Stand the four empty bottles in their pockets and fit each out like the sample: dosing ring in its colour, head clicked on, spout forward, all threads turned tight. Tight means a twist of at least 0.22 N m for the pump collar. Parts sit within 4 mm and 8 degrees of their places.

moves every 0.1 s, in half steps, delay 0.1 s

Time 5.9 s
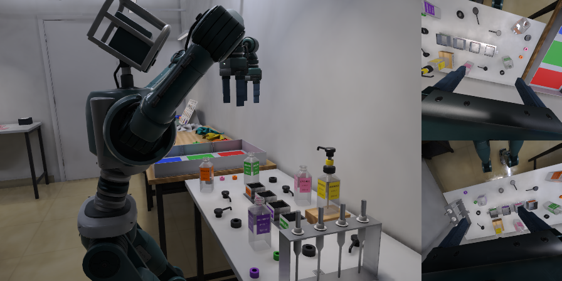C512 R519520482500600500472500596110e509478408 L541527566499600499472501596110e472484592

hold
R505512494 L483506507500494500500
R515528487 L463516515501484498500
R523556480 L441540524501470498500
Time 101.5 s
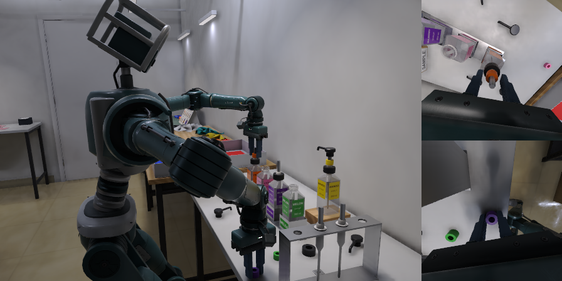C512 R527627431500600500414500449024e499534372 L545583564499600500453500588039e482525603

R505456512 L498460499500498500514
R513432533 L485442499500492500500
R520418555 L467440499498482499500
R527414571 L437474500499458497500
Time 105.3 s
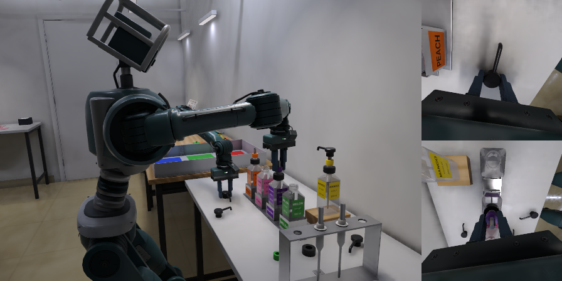C512 R560584514500600500414500448024e536520443 L512627563499600500404499471033e465544614

hold
R500500500500502500515
hold
hold
hold
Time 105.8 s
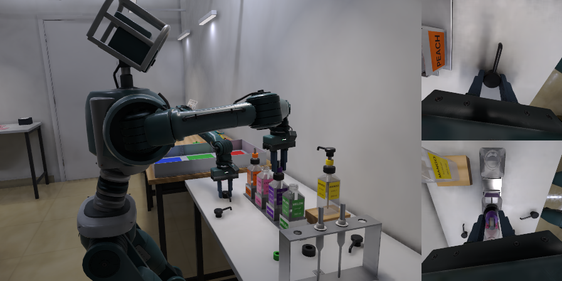C512 R560584514500600500414500449034e536521443 L512627563500600500404500471033e465544614

R500498500 L501496498
R500480500 L504480496
R502456496500500500493 L512460490500506500500
R502432483 L524438474500526500500e525468490
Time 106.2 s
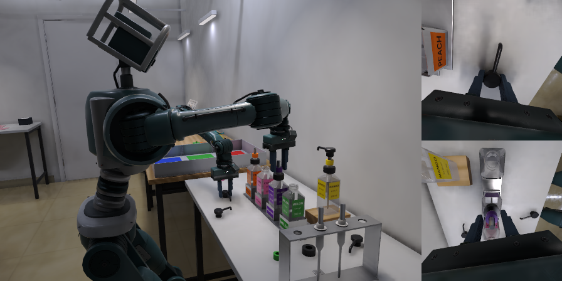C512 R560582514500600500414500449039e536520443 L512626562500600500404500471033e466543614

R503422463 L539422457500546500500e541458480
R504434428500504500500 L551416447502558501500
R506456398500508500500 L555416443502562501500
R508472381500510500500 L557416439500562500500
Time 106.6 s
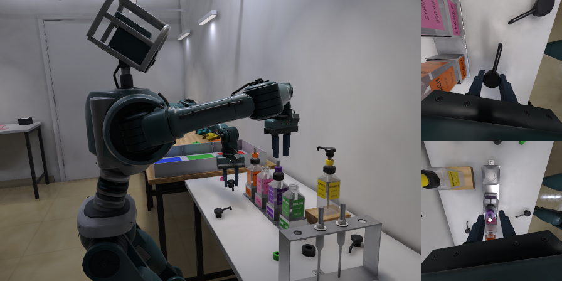C512 R560568506500600500413500450032e535513435 L520611555500600500400500499033e473536610

R507478378499508502500 L558418437500562500500
R507484378499508502500 L560420438500562500500
R507488378497508501500 L561422436500562500500
R507492378498510499500e458502410 L561424436500560500500
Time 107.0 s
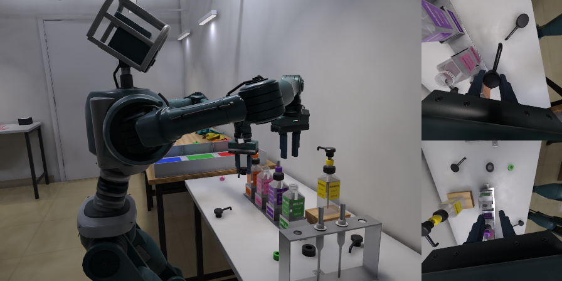C512 R562563481500600501410500456032e530512412 L532593542500600500410500544033e485528599

R508494377500510500500 L561424436500562500500
R508496377500510500500 L562424435500564500500
R508502377499508502500 L562426433500562500500
R507506378499508502500 L561434436500558500500
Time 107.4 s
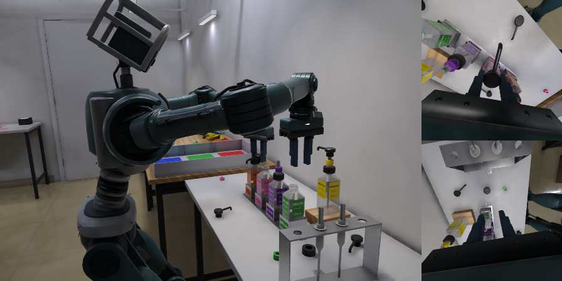C512 R564561455500600501407501462032e520514393 L546577528500600500439500579033e495521584

R506514380498508499500 L556442441501552498500
R505524391498508499500 L544462452501534498500
R504532406499508502500 L531482469501514498500
R504534437 L519494485
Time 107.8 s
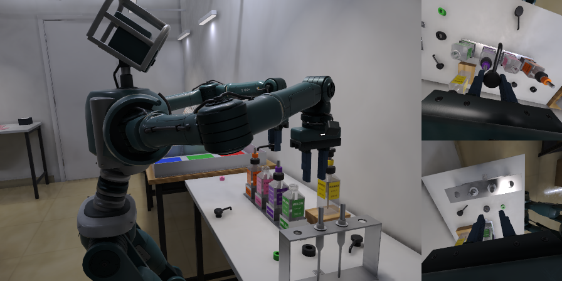C512 R565564430500600500405501468032e509520380 L557565516500600500471500596033e501517565

R503530468
R501520489498500499500 L503498499
hold
R500502500
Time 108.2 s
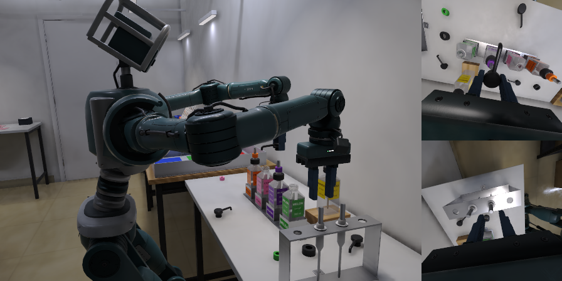C512 R566570421500600500405500470032e505523376 L560564514500600500472500596033e502516561

R500500500
hold
hold
R502516501 L500522500500502500500
R502534501 L501542498500504500500
